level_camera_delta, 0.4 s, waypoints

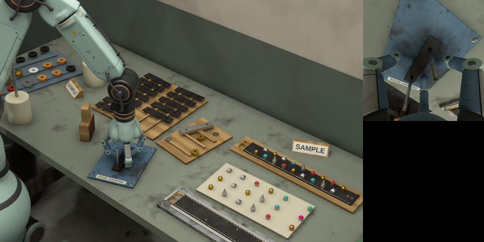R -136 1114 1363, -1 100 0, 95 1 -31, 38, tips 0 -30 133, 21 14 131, -21 14 131. Base. Camera 1133, 1 58 81, 100 -2 0

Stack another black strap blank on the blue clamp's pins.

R502427503500498500503t500502500i503501501m497500501 B500500500
